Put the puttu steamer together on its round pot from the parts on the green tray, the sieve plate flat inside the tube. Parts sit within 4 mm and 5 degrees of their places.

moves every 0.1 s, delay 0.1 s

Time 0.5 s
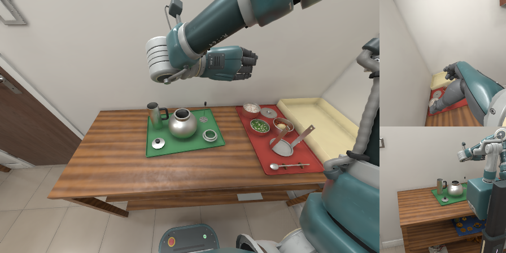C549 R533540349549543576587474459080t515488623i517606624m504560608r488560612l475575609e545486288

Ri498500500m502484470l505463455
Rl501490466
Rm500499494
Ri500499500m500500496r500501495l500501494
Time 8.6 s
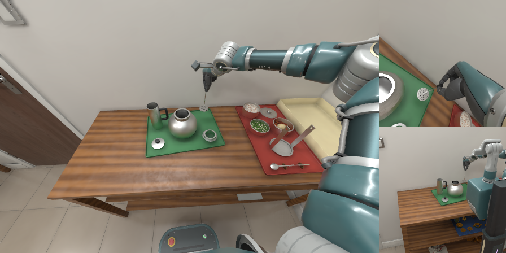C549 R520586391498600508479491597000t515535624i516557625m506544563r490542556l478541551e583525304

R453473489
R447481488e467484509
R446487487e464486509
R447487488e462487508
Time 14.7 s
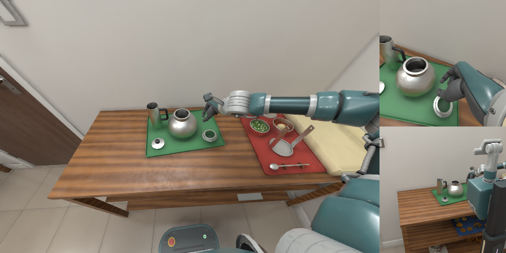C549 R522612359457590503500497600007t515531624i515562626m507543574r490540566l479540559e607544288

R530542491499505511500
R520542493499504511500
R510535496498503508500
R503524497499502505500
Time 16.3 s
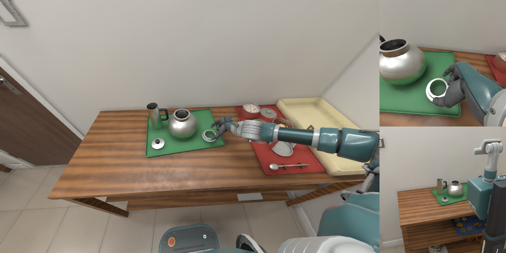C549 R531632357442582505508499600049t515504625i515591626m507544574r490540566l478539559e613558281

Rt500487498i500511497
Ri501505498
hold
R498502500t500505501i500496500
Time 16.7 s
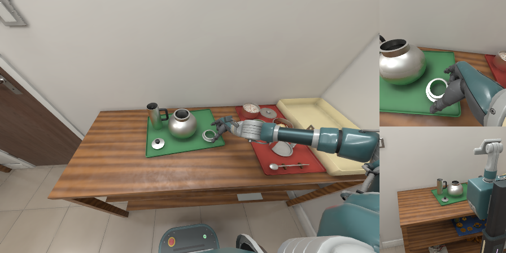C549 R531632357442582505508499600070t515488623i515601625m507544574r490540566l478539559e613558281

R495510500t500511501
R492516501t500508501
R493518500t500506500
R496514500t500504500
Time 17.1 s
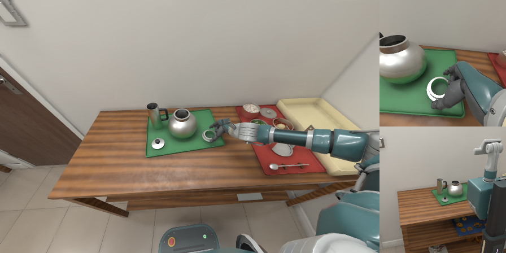C549 R529636357443582505508499600056t515497624i515594627m507544574r490540566l478539559e612561282

R498507499i500504498
Rt500508501i500499500
Rt501523500i501483501m500500497r500500498l501500498
Rt502535497i502470500r500500497
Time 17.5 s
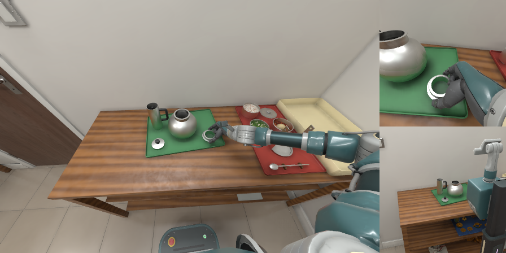C549 R529639357442582505508499600050t515503625i515592627m507544574r490540566l479539559e611563283

R499501499500500500500t501526498i501479500m500500497r500500497l501500497
Rt501527497i501481499m500500497r500500497
R499502498t501529496i500481498m500500497r500500497l500500498
Rt501530496i500479498m500500497r500500497l500500498
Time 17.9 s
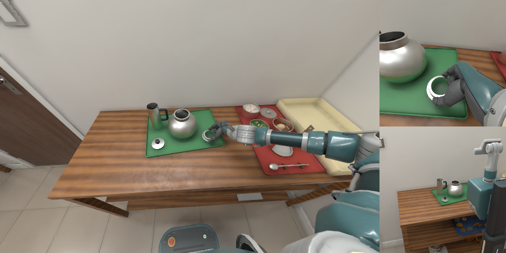C549 R528638358442581506508499600042t516507625i516585629m507544569r490540562l479540556e611563284

Ri500478498m500500497r500500497l500500498
Rt501529495i501475496m500500497r500501497l500501498
R500498499t501528495m500500497l500501498
R500490499r500501498l500501498
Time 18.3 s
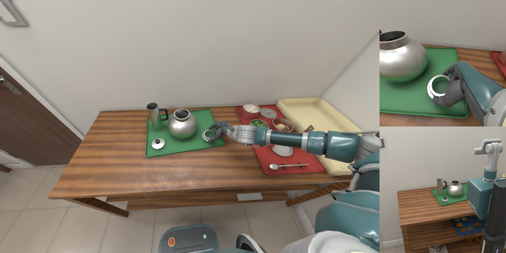C549 R528639357442581505508499600040t516511625i515587627m507544565r490540558l478541553e611563284

R499477500t500526496m500501498r500501498l500501498
R496463500t500524496i502474498
R494453501
R489449503i503474498r500502499
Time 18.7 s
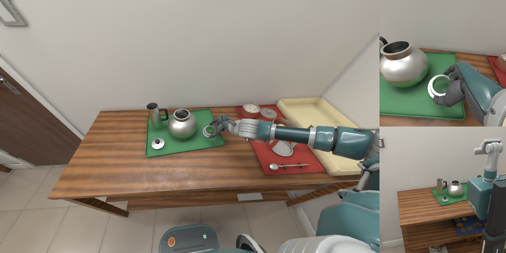C549 R527625358442581505508499600040t515511625i514588627m507545563r490541557l478541551e612556282

R484450505
R476453508
R469457510
R463465512
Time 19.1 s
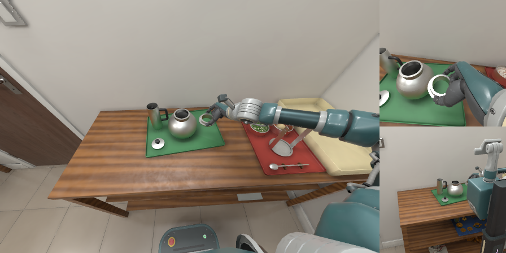C549 R519606361442582505508500600040t515511625i516588627m507545563r490543556l478542551e609549286

R458472514
R453480515
R452488515
R456500514t503524497i501474498e466497530
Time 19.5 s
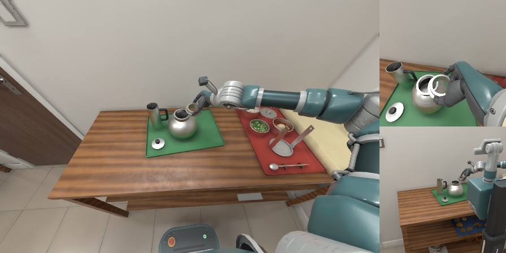C549 R503598367442582505508500600040t515511625i516588627m507545563r490543556l478542551e600545296

R465509511
R479513506
R492512501
R499507499
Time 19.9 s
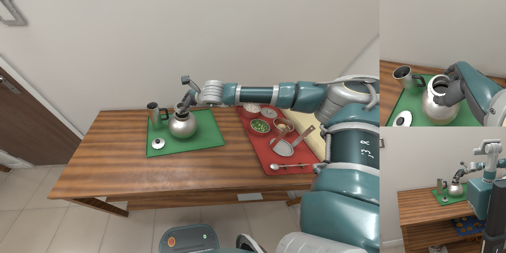C549 R491601371443582505508500600040t516511625i516588627m507545563r490543556l478542551e589545306

hold
hold
hold
R498503497500500498500
R498506496499500497500
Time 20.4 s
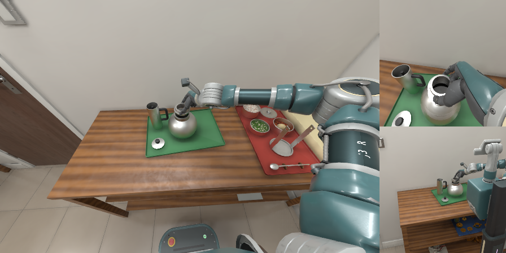C549 R491602371443582505508499600040t516511625i516588627m507545563r490543556l478542551e588546307

R498510496
R499511498
R499510499
R499507499
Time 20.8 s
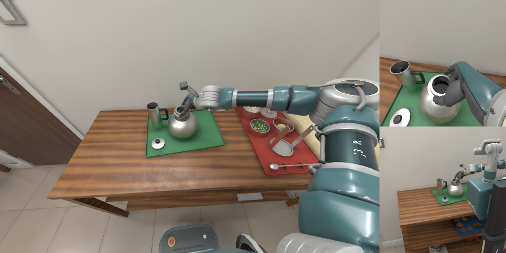C549 R491606370445583504508500600040t516511625i516588627m507545563r490543556l478542551e588548307

hold
hold
hold
Rt501512499i501487500
R499497499t501500500i500499500
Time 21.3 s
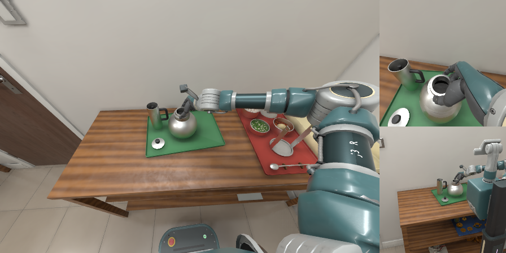C549 R491608370444583504508500600040t516511625i515588627m507545563r490543556l478542551e587549308

R497490499t500499500i500501500
R491482500500499501500t500499500i500502500
R477479504500496503500t500499500i500502500e487488507
R463481508500492505500t500493500i500504500m500499504r500498502l500499502
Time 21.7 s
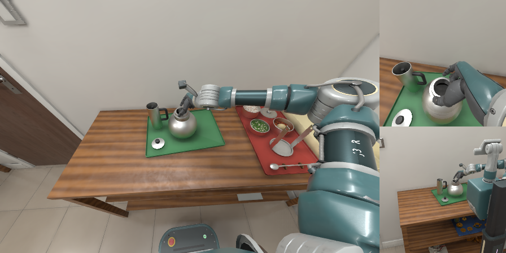C549 R488603371443582503507501600043t516509625i516590627m507545563r490543556l478542551e587547308

R453484510500489507500t499492499i500504499m500500506r500498506l501497503
R450485511500489508500m500500506r500500505l501498505
R452486510500490507500i500500499m500500506r500499503
R456487509500491506500t499498500m500499505r500500502l500500502
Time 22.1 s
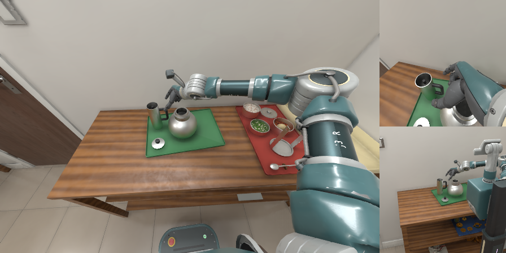C549 R467596375435576493490501600053t515501624i515594626m507544570r490541561l479539556e572544315

R466490506500493505500r499500502l500500502
R477494504500496504500r500500502
R489497502r500500502l500500502
Rr500500502
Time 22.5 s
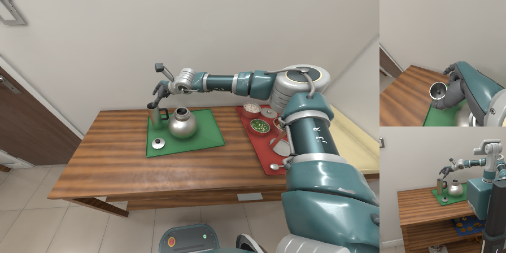C549 R457593378432572488483501599053t515500624i515593626m507543574r490541563l479539558e565545318

R499499498m500500501r500500502l500500502
hold
hold
Rt500499500i500502500m499500504r500499501
Rt500495500i502506500m499504521r500497512l501499504
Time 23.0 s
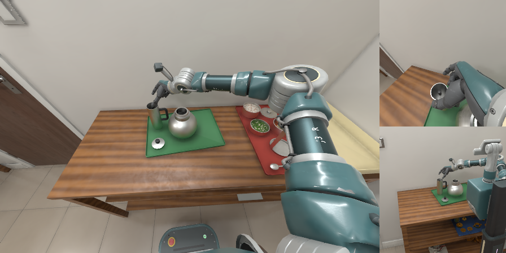C549 R457593378432572488483501599053t515500624i515593626m507543575r490541566l478539560e564545318

Rt500491500i504509500m498525542r498508538l501500525
Rt501490499i505510499m498549543r497542553l497524545
Rm499556526r495568539l493555539
Rm500532507r499555515l493558516
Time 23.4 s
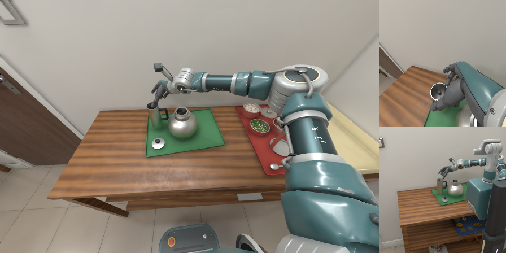C549 R457593378432572488483501599080t515491624i519603625m504567618r488550607l479541589e564545318

Rm500518500r501523500l496537498
Rr501508498l500515495
R499501498t500502501i500497501m500496500r501500499l500497502
R497508498t500508502i500492501m500489500r500494499e497502501
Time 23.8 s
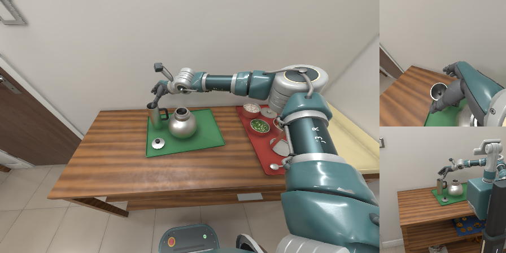C549 R457593378432572488483501599096t515488623i521604625m504606626r487605622l472600604e564545318

R495516497t500511501i500489500m500489500r500489500l500497501e495506502
R494521497t500512501m500495500r500490500l500498501e494512503
R495522497i500496498m500496500r500495500e494513503
R496520497t500506501i500503501m500496500r500498500
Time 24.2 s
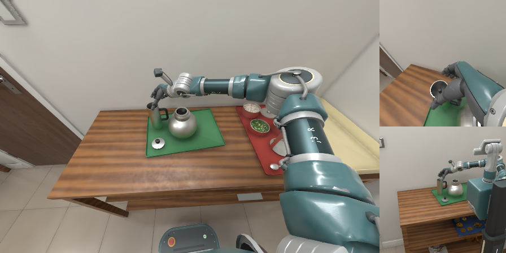C549 R455599377432572488483501599079t515499626i521592626m504594625r488594622l472595607e563547319

R498516498t499492498i501500500m500498500
R499510498t499497499
Rt500498499i500500499m500501500
Ri500500499
